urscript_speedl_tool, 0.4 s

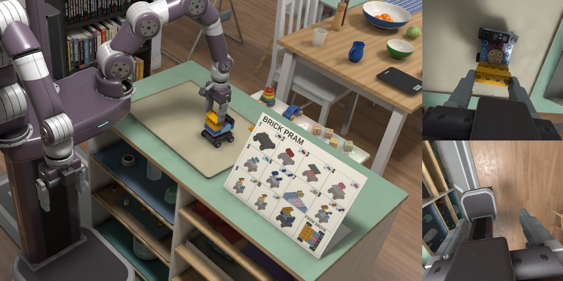R -279 1016 1006, 0 100 0, -71 0 -71, 94. L 141 1144 1629, 0 100 0, 62 0 -79, 62. Base. Camera 1283, 7 61 79, 99 -11 0

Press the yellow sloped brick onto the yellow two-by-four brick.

speedl(in_tool([0.000, 0.000, 0.000, 0.00, 0.00, 0.00]), a=5) # right
rq_move(0) # right
speedl(in_tool([-0.002, 0.002, 0.011, 0.00, 0.00, 0.00]), a=5) # left
rq_move(113) # left
set_base([0.000, 0.000, 0.000])
